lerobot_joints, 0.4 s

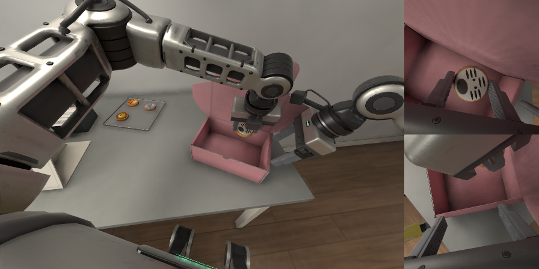R joints 75 56 -74 119 93 -74 -21, 394 -130 107, 6 41 -91, 99 -14 0, 84. L joints 104 7 -103 95 83 -79 94, 451 -36 114, 33 3 -94, 7 -100 -1, 55. Torso joints 328. Base. Head 15 48. Camera 116 20 420, 65 17 -74, 25 -97 0
{"right_j1.pos": 75.3, "right_j2.pos": 55.9, "right_j3.pos": -73.6, "right_j4.pos": 119.0, "right_j5.pos": 93.5, "right_j6.pos": -74.4, "right_j7.pos": -21.2, "right_grip.pos": 76, "left_j1.pos": 103.5, "left_j2.pos": 6.8, "left_j3.pos": -103.0, "left_j4.pos": 95.2, "left_j5.pos": 82.7, "left_j6.pos": -78.8, "left_j7.pos": 93.8, "left_grip.pos": 50, "t1.pos": 328.0, "forward.pos": 0.0, "left.pos": 0.0, "turn_left.pos": 0.0, "pan.pos": 14.8, "tilt.pos": 47.5}

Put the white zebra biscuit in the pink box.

{"right_j1.pos": 75.4, "right_j2.pos": 55.9, "right_j3.pos": -73.5, "right_j4.pos": 119.0, "right_j5.pos": 93.6, "right_j6.pos": -74.4, "right_j7.pos": -21.2, "right_grip.pos": 76, "left_j1.pos": 95.1, "left_j2.pos": 5.8, "left_j3.pos": -109.5, "left_j4.pos": 93.9, "left_j5.pos": 73.2, "left_j6.pos": -68.1, "left_j7.pos": 86.3, "left_grip.pos": 49, "t1.pos": 327.0, "forward.pos": 0.0, "left.pos": -0.1, "turn_left.pos": 0.0, "pan.pos": 14.7, "tilt.pos": 47.5}
